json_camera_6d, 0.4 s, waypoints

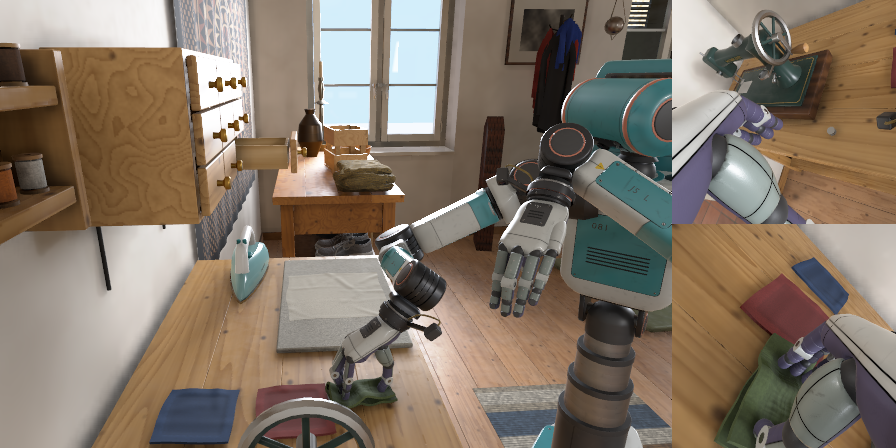R 51 305 842, -1 95 30, -98 6 -21, 56, tips 15 13 122, 21 84 123, 4 85 123, -12 81 119, -28 83 106. L 265 99 675, 1 95 31, 65 -24 72, 93, tips 15 10 122, 21 -103 119, 4 -105 123, -13 -106 119, -28 -102 98. Camera 570, 0 -95 -31
{"right": {"position": [0.051, 0.305, 0.842], "rotation": [0.217, 0.297, -0.930, -0.976, 0.061, -0.208], "gripper": 0.056, "thumb": [0.015, 0.013, 0.122], "index": [0.021, 0.084, 0.123], "middle": [0.004, 0.085, 0.123], "ring": [-0.012, 0.081, 0.119], "little": [-0.028, 0.083, 0.106]}, "left": {"position": [0.265, 0.099, 0.675], "rotation": [-0.758, -0.196, 0.622, 0.652, -0.236, 0.720], "gripper": 0.093, "thumb": [0.015, 0.010, 0.122], "index": [0.021, -0.103, 0.119], "middle": [0.004, -0.105, 0.123], "ring": [-0.013, -0.106, 0.119], "little": [-0.028, -0.102, 0.098]}}

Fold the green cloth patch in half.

{"right": {"position": [0.052, 0.310, 0.845], "rotation": [0.217, 0.301, -0.929, -0.976, 0.064, -0.208], "gripper": 0.026, "thumb": [0.018, 0.035, 0.121], "index": [0.022, 0.074, 0.123], "middle": [0.003, 0.078, 0.125], "ring": [-0.013, 0.072, 0.120], "little": [-0.028, 0.077, 0.107]}, "left": {"position": [0.264, 0.099, 0.675], "rotation": [-0.758, -0.197, 0.622, 0.653, -0.236, 0.720], "gripper": 0.093, "thumb": [0.015, 0.010, 0.122], "index": [0.021, -0.103, 0.119], "middle": [0.004, -0.105, 0.123], "ring": [-0.013, -0.106, 0.119], "little": [-0.028, -0.102, 0.098]}}
